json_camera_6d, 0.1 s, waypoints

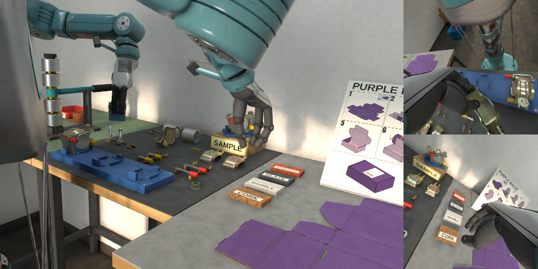R 101 14 720, -6 96 26, 82 -10 56, 17, tips 15 31 124, 21 63 125, 4 63 125. L -232 -72 935, -20 84 50, -19 -54 82, 8, tips 15 -32 124, 23 -55 126, 6 -55 125. Base. Camera 335, 6 -97 -25
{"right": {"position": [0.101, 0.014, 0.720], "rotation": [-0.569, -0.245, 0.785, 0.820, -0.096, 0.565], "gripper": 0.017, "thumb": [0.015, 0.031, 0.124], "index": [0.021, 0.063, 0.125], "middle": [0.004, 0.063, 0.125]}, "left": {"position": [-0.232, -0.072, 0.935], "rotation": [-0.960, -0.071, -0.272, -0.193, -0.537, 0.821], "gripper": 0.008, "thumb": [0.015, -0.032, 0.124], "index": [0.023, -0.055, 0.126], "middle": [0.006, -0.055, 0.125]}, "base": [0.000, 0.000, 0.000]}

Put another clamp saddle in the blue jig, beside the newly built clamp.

{"right": {"position": [0.100, 0.013, 0.720], "rotation": [-0.569, -0.244, 0.785, 0.819, -0.087, 0.567], "gripper": 0.017, "thumb": [0.015, 0.032, 0.124], "index": [0.021, 0.063, 0.125], "middle": [0.004, 0.063, 0.125]}, "left": {"position": [-0.248, -0.063, 0.879], "rotation": [-0.952, -0.225, 0.208, 0.297, -0.499, 0.814], "gripper": 0.000, "thumb": [0.017, -0.050, 0.118], "index": [0.022, -0.045, 0.122], "middle": [0.006, -0.048, 0.121]}, "base": [0.000, 0.000, 0.000]}
